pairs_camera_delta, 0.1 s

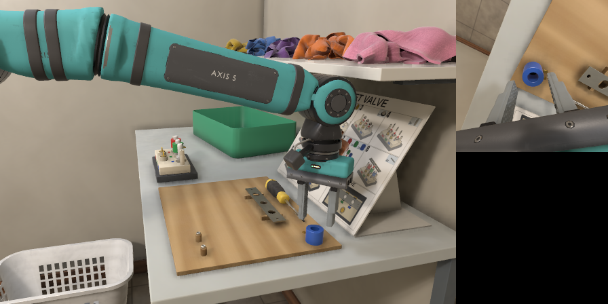R 171 122 682, 1 96 28, -84 -15 52, 45. Camera 376, -1 -96 -28

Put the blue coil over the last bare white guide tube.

position x=-1 y=-1 z=+2
